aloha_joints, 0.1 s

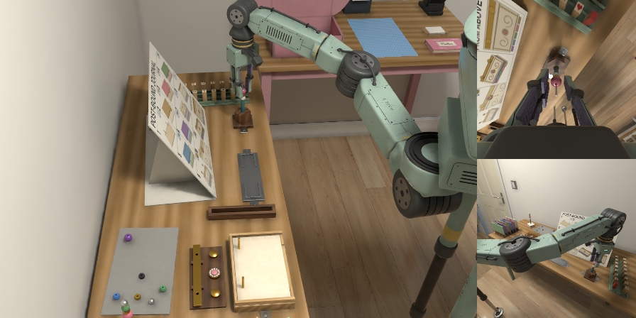R joints 64 103 -85 49 96 -102 27, 747 -414 931, 0 0 -100, -64 -77 0, 27. Torso joints 599. Base. Camera 397 853 1760, 21 -73 -65, -96 -27 0
[1.109, 1.792, -1.486, 0.857, 1.681, -1.781, 0.465, 0.23, 0.599, 0.000, 0.000, 0.000]

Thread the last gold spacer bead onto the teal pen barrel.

[1.109, 1.792, -1.485, 0.856, 1.681, -1.781, 0.464, 0.23, 0.599, 0.000, 0.000, 0.000]
